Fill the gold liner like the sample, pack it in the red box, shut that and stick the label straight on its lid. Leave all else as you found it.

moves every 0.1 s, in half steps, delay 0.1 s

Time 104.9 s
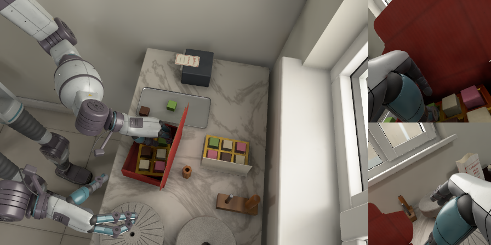C563 R466709295571550550563489423119t521486652i530630654m506630655e302724294 L492736350541591503409541492013t521466653i523419654m508446593e392722447

L499506520
L505510512
L510508505
L512506501
L510502499
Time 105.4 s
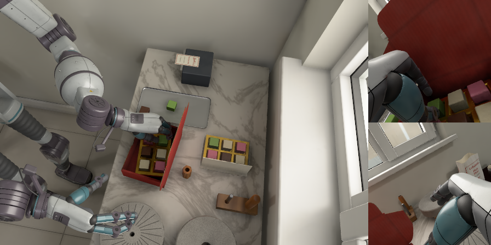C563 R466709295571550550563489423119t521486652i530630654m506630655e302724294 L493738353541591503409541492013t521465653i523419654m508446593e392721450

L508502499
hold
hold
hold
L498496500
L496486500t502500500e506496504
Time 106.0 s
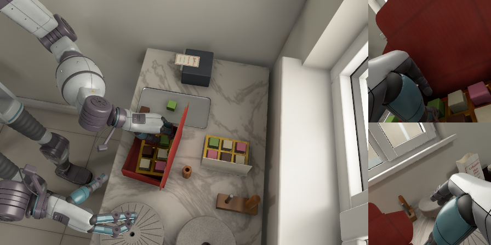C563 R466709296570550550563489423119t521486652i530630654m506630655e302724294 L494738353541591503409541492013t521466653i523419654m508446593e392721449

L490472499e508496505
L486462501t500499500e506498502
L482458503t499500500
L484454501
L488462501
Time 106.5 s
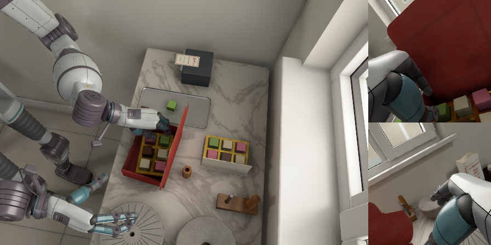C563 R466709296571550550563489423119t521486652i530630654m506630655e302724294 L491728353541591503409541492013t521465653i523419654m508446593e393721450

L492478501
L496490502
hold
hold
L500490498
L500476498
